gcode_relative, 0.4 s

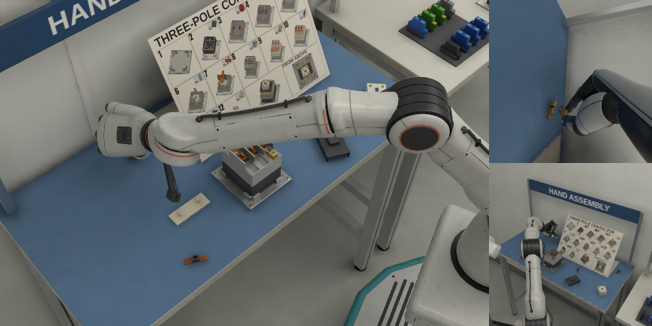R 852 144 58, 28 -63 -72, 92 40 1, 0, tips 22 51 177, 23 82 178, 9 62 94, -14 59 84, -30 58 76. Base. Camera 230 835 1115, 28 -55 -79, -89 -45 0

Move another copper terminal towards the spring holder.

G91 G1 X-47.2 Y87.2 Z3.6
